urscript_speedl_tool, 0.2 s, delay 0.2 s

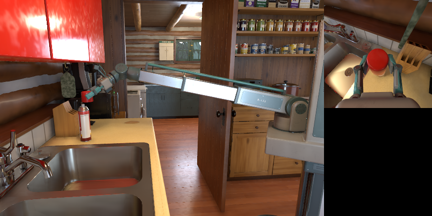R -382 148 1034, -70 50 -50, -58 0 81, 49. Base. Camera 1300, 0 20 98, 100 0 0

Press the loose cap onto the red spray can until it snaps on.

speedl(in_tool([0.001, 0.002, 0.002, 0.00, 0.00, 0.00]), a=5)
rq_move(148)
set_base([0.000, 0.000, 0.00])
